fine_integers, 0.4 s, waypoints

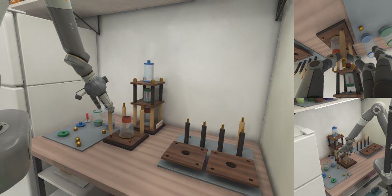R 488 345 189, 51 6 -86, 1 100 8, 15, tips 0 -19 175, 30 95 176, 0 19 177, -30 96 176. Base. Camera 187 -419 417, 56 80 -21, 82 -57 2
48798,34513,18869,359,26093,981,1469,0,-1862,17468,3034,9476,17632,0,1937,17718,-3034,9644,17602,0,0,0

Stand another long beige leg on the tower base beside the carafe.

48894,34494,17885,357,26090,983,31,0,621,16244,3034,9519,17607,0,-2098,15458,-3034,9607,17620,0,0,4
